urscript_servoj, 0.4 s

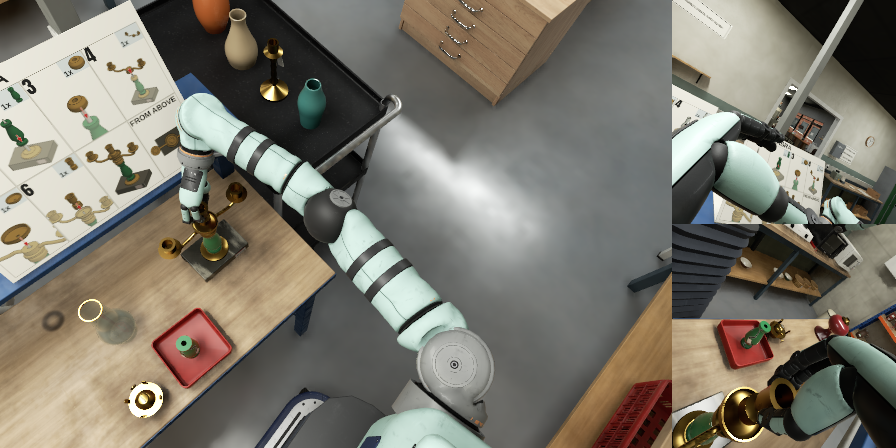R joints 77 36 -44 30 148 -129 -52, 574 -235 1099, 0 0 -100, -33 94 0, 18, tips 13 23 104, 21 53 106, 5 53 105. L joints 34 68 9 111 132 -48 65, 432 229 1434, -3 -100 -6, -96 4 -27, 81, tips 13 10 103, 18 -89 104, 3 -89 105. Torso joints 355. Base. Camera 188 -22 1952, 17 -39 -91, -80 -59 11
servoj([1.3509, 0.6295, -0.7724, 0.5246, 2.5795, -2.2464, -0.9041]) # right
rq_move(199) # right
set_thumb([0.013, 0.023, 0.104]) # right
set_index([0.021, 0.053, 0.106]) # right
set_middle([0.005, 0.053, 0.105]) # right
servoj([0.6001, 1.1888, 0.1514, 1.9456, 2.2981, -0.8327, 1.1372]) # left
rq_move(0) # left
set_thumb([0.013, 0.010, 0.103]) # left
set_index([0.018, -0.089, 0.104]) # left
set_middle([0.003, -0.089, 0.105]) # left
set_torso([0.355])
set_base([0.000, 0.000, 0.0000])

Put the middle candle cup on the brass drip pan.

servoj([1.3428, 0.6228, -0.7706, 0.5167, 2.5656, -2.2343, -0.9220]) # right
rq_move(245) # right
set_thumb([0.015, 0.040, 0.099]) # right
set_index([0.019, 0.043, 0.103]) # right
set_middle([0.005, 0.045, 0.102]) # right
set_base([0.000, 0.000, -0.0001])
